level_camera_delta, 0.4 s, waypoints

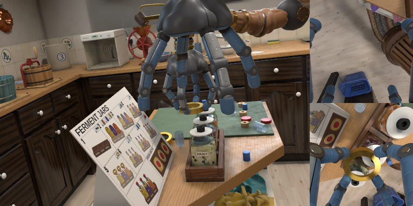R 77 292 982, 0 100 0, 91 0 -41, 72, tips 0 -45 178, 47 0 178, 0 46 179, -45 0 179. L 66 146 576, 0 100 0, -24 0 97, 195, tips 0 110 179, 110 0 179, 0 -110 179, -110 0 179. Base. Camera 491, -4 26 96, 99 14 0

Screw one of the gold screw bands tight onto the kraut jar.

R512510422499445500485t500511496i483500494m500482494r518500494 L500500500500500500500 B500500500
